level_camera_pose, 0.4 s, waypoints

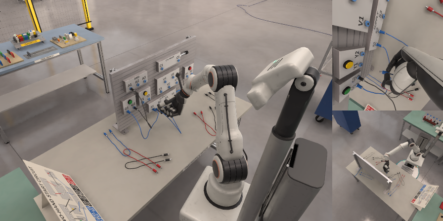R -45 919 1139, -89 34 -31, 20 89 41, 0, tips 25 51 154, 26 77 157, 9 64 89, -14 61 80, -31 60 72. Base. Camera 1093, 0 63 78, 100 -1 0
R489730535411534469520589541000t500500500i500500500m500500500r500500500l500500500 B500500500

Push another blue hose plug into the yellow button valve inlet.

R478728539407532483529594518000t501511495i501490495l501500500
